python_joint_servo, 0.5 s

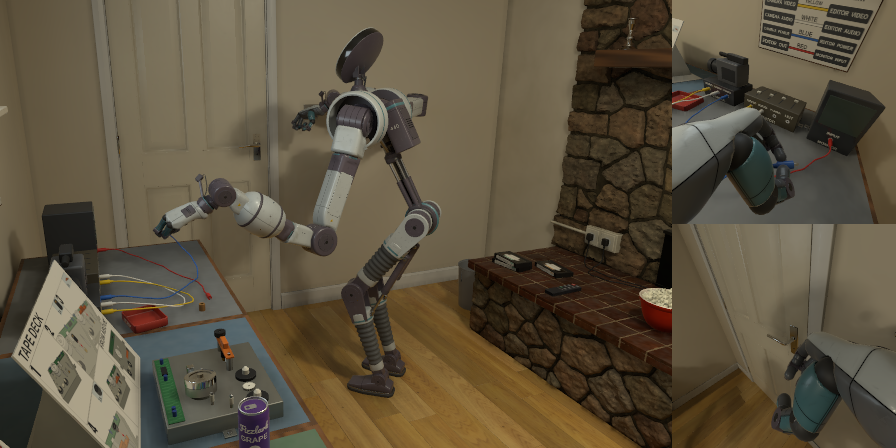R joints 106 96 -73 125 -93 46 -121, 605 -398 1114, 14 56 -82, 96 -26 -1, 14, tips 24 35 133, 26 83 135, 9 55 93. L joints 34 19 55 107 17 -73 47, 545 795 882, 68 -9 -73, -11 -99 1, 0, tips 25 -42 133, 27 -68 135, 9 -56 79. Torso joints 439. Base. Camera -671 2229 1446, 36 -89 -28, -93 -38 1
right.servo_j([1.847, 1.682, -1.279, 2.185, -1.621, 0.796, -2.107])
right.gripper.move(0.014)
right.move_thumb(0.024, 0.035, 0.133)
right.move_index(0.026, 0.083, 0.135)
right.move_middle(0.009, 0.055, 0.093)
left.servo_j([0.593, 0.325, 0.966, 1.862, 0.297, -1.270, 0.821])
left.gripper.move(0.000)
left.move_thumb(0.025, -0.042, 0.133)
left.move_index(0.027, -0.068, 0.135)
left.move_middle(0.009, -0.056, 0.079)
torso.move(0.439)
base.move(0.000, 0.000, 0.000)

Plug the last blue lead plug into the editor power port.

left.servo_j([0.722, 0.282, 0.928, 1.774, -0.139, -1.161, 1.062])
left.move_thumb(0.026, -0.049, 0.130)
left.move_index(0.029, -0.061, 0.132)
